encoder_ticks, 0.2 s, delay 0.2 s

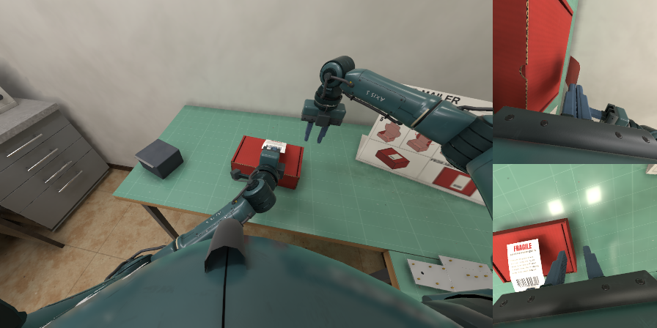R joints 76 42 -74 79 -101 95 -126, 544 -265 162, 0 0 -100, -33 -94 0, 30. L joints 23 -2 -59 95 -35 -53 143, 507 -126 145, 91 -35 -24, 22 -9 97, 0. Torso joints 425. Base. Head -5 49. Camera 107 -7 550, 66 -5 -75, -8 -100 0
2918,2521,1210,2942,896,3132,618,30,2314,2030,1378,3133,1647,1449,3679,0,425,0,0,2048,1995,2602

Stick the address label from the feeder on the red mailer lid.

2927,2383,1193,2821,873,3116,650,30,2290,2041,1368,3075,1572,1521,3760,0,425,0,0,2048,1996,2602
